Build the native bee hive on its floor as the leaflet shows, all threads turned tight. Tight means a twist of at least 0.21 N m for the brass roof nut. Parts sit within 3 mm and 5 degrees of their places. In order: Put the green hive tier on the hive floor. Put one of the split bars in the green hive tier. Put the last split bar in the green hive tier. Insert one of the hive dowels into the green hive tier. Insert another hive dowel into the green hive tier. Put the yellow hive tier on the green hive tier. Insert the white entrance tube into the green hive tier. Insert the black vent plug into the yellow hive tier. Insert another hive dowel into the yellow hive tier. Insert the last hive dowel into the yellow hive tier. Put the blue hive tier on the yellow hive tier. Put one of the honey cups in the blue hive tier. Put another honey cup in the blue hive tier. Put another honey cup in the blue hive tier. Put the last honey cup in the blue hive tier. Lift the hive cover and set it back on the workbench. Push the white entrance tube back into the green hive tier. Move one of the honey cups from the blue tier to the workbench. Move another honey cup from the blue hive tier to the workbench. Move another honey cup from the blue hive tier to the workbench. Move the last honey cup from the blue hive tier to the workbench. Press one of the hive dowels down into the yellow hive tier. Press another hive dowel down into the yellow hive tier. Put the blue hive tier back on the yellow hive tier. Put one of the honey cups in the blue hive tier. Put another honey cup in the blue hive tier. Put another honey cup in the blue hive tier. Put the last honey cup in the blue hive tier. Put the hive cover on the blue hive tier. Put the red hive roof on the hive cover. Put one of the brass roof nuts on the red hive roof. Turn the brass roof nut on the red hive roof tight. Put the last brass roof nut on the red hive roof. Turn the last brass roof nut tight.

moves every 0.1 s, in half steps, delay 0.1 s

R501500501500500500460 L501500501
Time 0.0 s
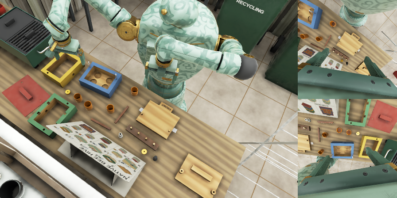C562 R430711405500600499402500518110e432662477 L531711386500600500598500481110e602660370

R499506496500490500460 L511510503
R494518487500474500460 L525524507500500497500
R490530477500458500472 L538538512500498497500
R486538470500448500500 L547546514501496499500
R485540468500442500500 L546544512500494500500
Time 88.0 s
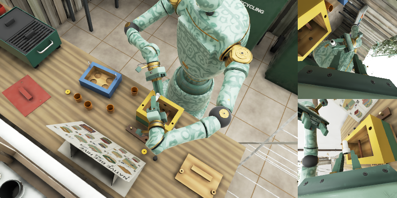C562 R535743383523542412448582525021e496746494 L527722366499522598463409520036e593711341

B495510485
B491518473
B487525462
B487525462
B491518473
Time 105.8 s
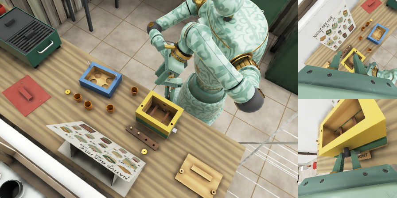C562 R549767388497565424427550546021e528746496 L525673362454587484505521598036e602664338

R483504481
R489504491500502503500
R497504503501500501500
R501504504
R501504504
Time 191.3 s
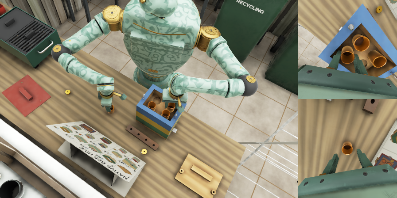C562 R470774381500600500496500400058e412723424 L549749371499600500400499504039e622697373

hold
hold
R501516501
R501532501500498500500
R501538501
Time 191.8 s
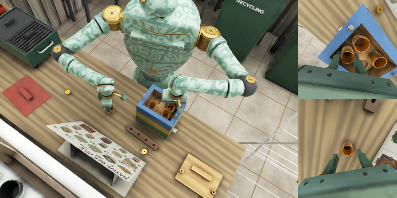C562 R470777381500600500496500400058e412724425 L549749370499600500400499504039e622697373

R501534501
R501532501
R500530500
R499518501
hold
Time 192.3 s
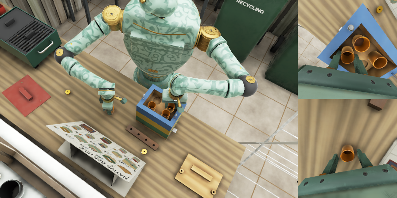C562 R470785381500600500497500400058e413730426 L549749370499600500400499504039e622697373

hold
hold
R500500500500500500479 L500502503501500499508
hold
hold
R501498501 L500498500
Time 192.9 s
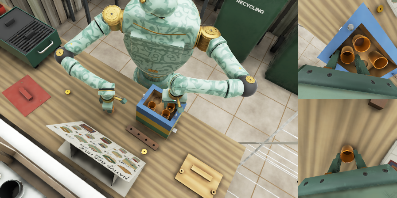C562 R470786381500600500497500400038e413730426 L549750371500600500400500503047e622697373

L500486500
R501496501 L500468500
R501480501 L500454500
R504454504 L500448500
R509428510500496497500 L501440486497488503503
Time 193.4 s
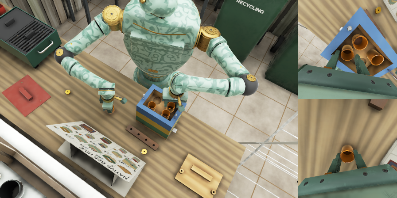C562 R470784381500600500497500400038e413729426 L549744370500600500400500503047e621694373

R520412519499492496500 L502428463494472505500
R530404527499490496500e496450487 L509434438491458505500
R534404529499488496500 L517458415490454504500
R541406525500488494500 L528488400491454502500
R551408521500486494500 L537508397492456500500
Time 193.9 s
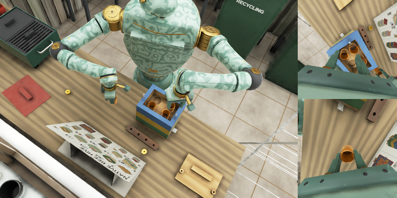C562 R475762387503600498504498400038e412717423 L551729359497600495403496478050e622687375

R560410516500484497500 L545524400492460497500
R569414514500482497500 L550536406492464497500
R575422508500480497500 L556546412492466497500
R581428503500480497500 L560550417492468494500
R585436499500480500500e576452447 L561554421493470493500
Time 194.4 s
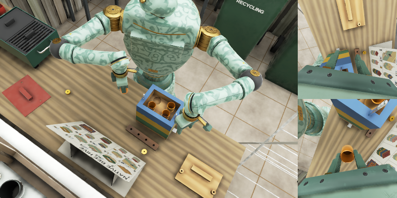C562 R491740390506600499518498402038e420700412 L562735333501599488416495446050e624690375

R590446492499480501500 L561558427493472493500
R594460485500480503500 L560564430495476491500
R598474477498480504500 L560568432493478490500
R596492473500480506500 L557572435493478490500
R592508465500482506500 L554576438495478491500
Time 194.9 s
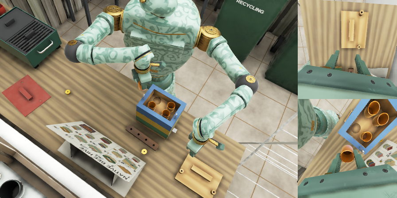C562 R515728388504600500536498407038e443688400 L577750314511598486431497427050e622698373

R575520467498486504500e582520475 L551576440496480493500
R549526477499490501500e556532482 L548576443498482491500
R525524489e529526490 L538570455496488493500
R510516493499498499500 L524558473497492494500
R504506499 L512540486
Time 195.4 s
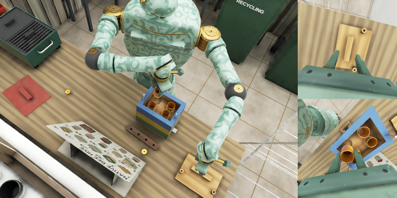C562 R531732381500600500546500411038e462692394 L590769299520597486445500416050e613708370

L504522496
L501510499
L500502500
hold
hold
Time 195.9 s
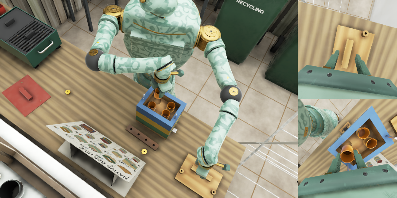C562 R532733381500600500547500412038e462693394 L592775297521597486446500416050e611712369

hold
R501504501
R500510503500500503500
R500526503
R499540501
R500550503
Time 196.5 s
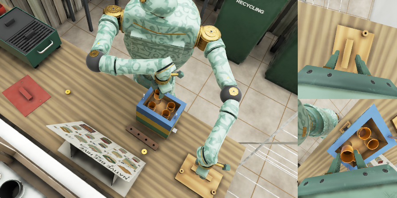C562 R532737381499600500547500412038e463694393 L592775297521597486446500416050e611711369

R500548503
R501538501
R500528500
R499520501
R500518503
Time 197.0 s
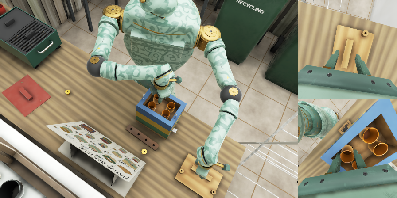C562 R532747381499600500547500412038e462702393 L592775296521597486446500416050e611712369

R501512501e497520500
R501508501
hold
hold
L499516501
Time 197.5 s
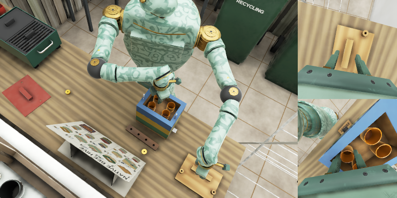C562 R532749381499600500547500412038e462706393 L592775297521597486446500416050e611712369

L497532500499500501500
L497538500
L499534501
L499532501
L500530500
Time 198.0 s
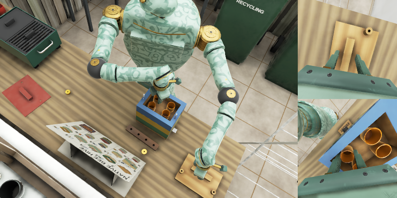C562 R532749381499600500547500412038e462706393 L591783296521597486446499416050e609716369

L500518500
hold
hold
hold
R499502501500500500509 L500498500500500500460
L500498500500500500460
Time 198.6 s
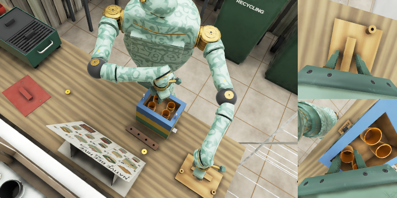C562 R532749381499600500547500412038e462706393 L591787296521597486446499416050e608718369

L501498501500500500460
L501498501500500500476
hold
hold
R501488501
R501468501 L499496501
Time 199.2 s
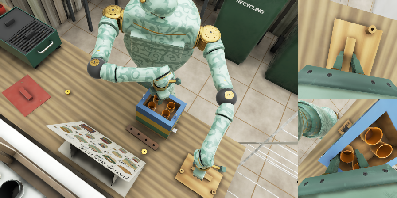C562 R532750381499600500547500412047e462706393 L591787296521597486446499416024e608718369

R499454501 L498478504
R496448501 L495446507
R474448507501508499500 L491418514
R440452514501518499500 L482402525
R408460518503526497500e411470526 L477396534
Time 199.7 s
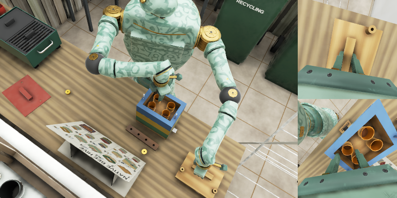C562 R530739381500600500545500411047e460697393 L590778298521597486446499416024e611713369

R394468520503530497500e398478536 L474396537
R390478518501530499500e397484544 L474398537
R387488512503528500500 L474398537
R381496508501526501500 L474394537
R376502506501526501500 L471396540
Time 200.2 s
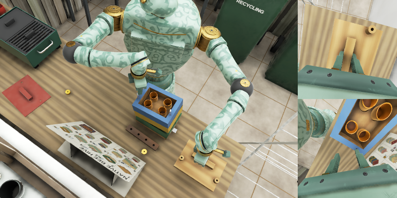C562 R505732385502600502522501403048e435692403 L585752306521597486446499416024e618698372

R378508505500526503500 L471398540
R378514505501524504500 L472400541
R379516506501522504500e430520574 L466406549
R385518507501520504500e437528573 L460416560
R386522505500520506500 L452434570
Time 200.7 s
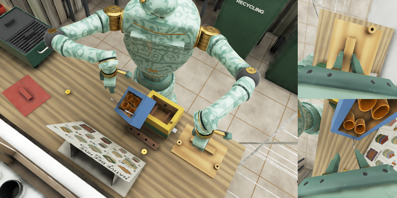C562 R474734386502600502501502400047e412695422 L577727317521597486446499416024e618683375

R385524507500520506500 L446454581
R386524508501520504500 L440472589
R386524508503518506500 L438486593
R386526508501518507500 L438494593
R386528508501518507500 L438498593501498499500
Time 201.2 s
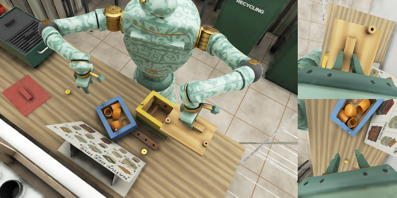C562 R445740388500600502484502401047e400701441 L564717338521597485446499416024e617676377

R388528510501518507500 L437498594
R389530511501518507500 L436498593
R389532511501518507500 L437498592
R389532514501518507500 L440498592
R390532515501516507500 L451504577
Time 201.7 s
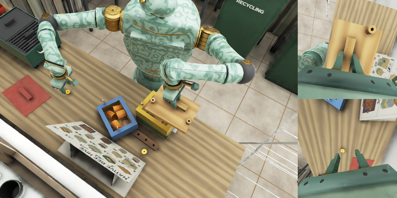C562 R416748390495600504468502405047e396705455 L548717361522596486447500415024e607674375

R390532515502516509500 L466514552
R390534515502518509500 L481516530
R391538517502518509500 L489510515
R393540521502516511500
R394542523502516511500 L498500504
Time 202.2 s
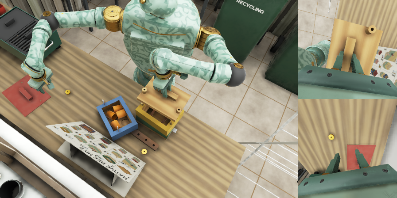C562 R387757394491599507453502412047e395708462 L540720373522596486447500415024e599677372

R395544521504516510500
R397546520504516510500
R400548520504516510500
R401548522504516510500
R418548520504512510500
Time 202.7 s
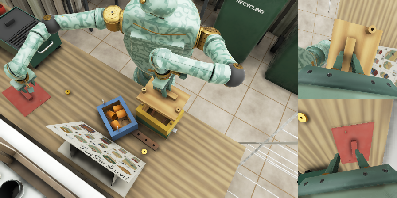C562 R360769399484598513441501420047e396712459 L540720373522597486447500415024e599677372

R448544511502508509500
R474534504
R489520499 L501496501
R497510500
R500502500
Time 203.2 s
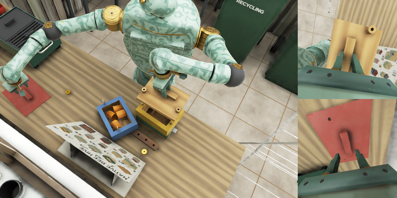C562 R347779402481597516435500424047e397716453 L540720373522597486447500415024e599677372

hold
hold
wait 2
R530488492502486496500 L518498475
R563476484503470492500e494482527 L537498448
R589466476505456490500e493478531 L554496425499500501500
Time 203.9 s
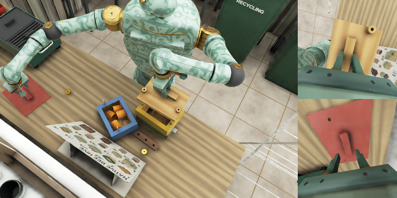C562 R348779401481597515438500422047e397716454 L541720372522596486447500415024e601677372

R603466474506450489500 L560496414
R609468472506446486500 L563498408
R609466472506446486500 L563498406
R610466473506446486500 L564496407
R612468472504444486500 L563496408
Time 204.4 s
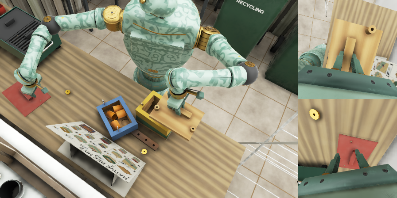C562 R374770394483598512478508403047e396712459 L556720349522597486447500415024e614677375

R612468472504444486500 L563500408
R611470470505444488500 L563506408
R611470470503444489500 L561522413
R612472472503444489500 L555542418
R612472472502444490500 L549564429
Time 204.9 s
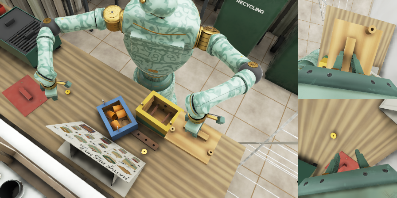C562 R403762387488599508528511405047e397711454 L572722326521597486447500415024e618679376

R611474470502444490500 L541580441
R609474472502446490500 L532592452
R610476473502446490500 L528596459
R610478473502444490500 L525598462
R609478472500444492500 L526600463
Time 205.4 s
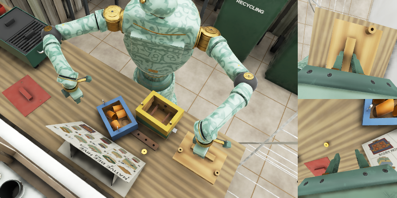C562 R431756380492600505571509430047e401711440 L582743310522597486447500415024e618692372

R609480472498446491500 L526600463
R608480473498446491500 L526600463
R609482475499446493500 L523598463
R610484473497444494500 L520594466
R610486473496444493500 L514578477
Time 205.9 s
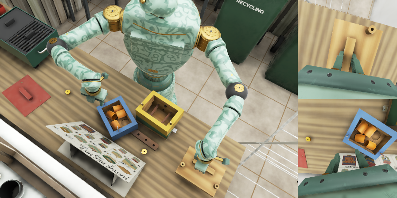C562 R459751372496600502596504473047e412712421 L590770300521597486447500415024e614708370

R608486473496446493500 L505558490
R608486473496446493500 L499538499
R609488475496446496500 L499524501
R609488475495446497500 L499514501
R608488473492444497500 L499508501
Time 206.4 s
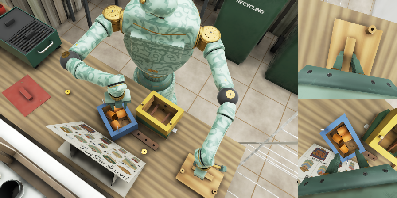C562 R488747365501600499597499523047e430713405 L592785296521597486447499415024e609717369

R608490473493444495500 L499504501
R608490473493446495500
R608492473493446495500
R599494476492450497500
R569510484495466497500e566516492
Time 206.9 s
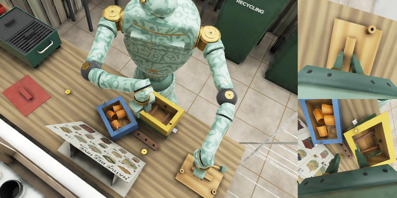C562 R516745358505600495574499567047e455716395 L592787296521597486447499415024e608718369

R536524492496482498500
R513522496497492500500
R504512499
R501504499499500499500
hold
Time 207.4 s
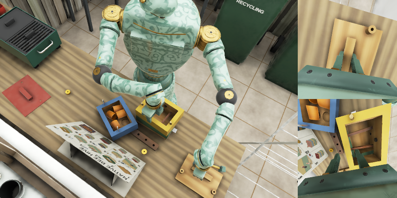C562 R527749355507600494561501579047e466720394 L591787296521597486447499415024e608717369

hold
hold
L501500501500502500525
hold
hold
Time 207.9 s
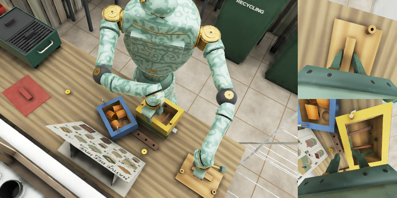C562 R527749355508600494561500579047e465721394 L592787296521597486446499416047e608718369

L499498501
R499496501 L499492501
R497480503500502500500 L497462503
R494466505500508497500 L494428505500500500496
R481472512499526493500 L476410521501500501500
R465488521501544489500 L460408539503502503500
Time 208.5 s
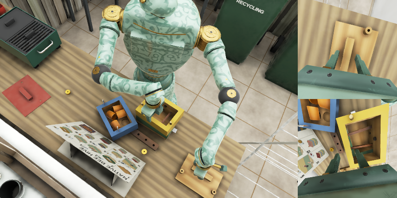C562 R526745355508599494563500578047e464718393 L591779297521597485446499416045e610713369

R455500525501554486500 L448408547504502504500
R455502525501556486500 L445406549504502504500e515454505
R455504525502558485500 L442410552504502504500
R455502525502558485500 L439416558504502504500
R455502525504556483500e435514529 L430430566505504506500
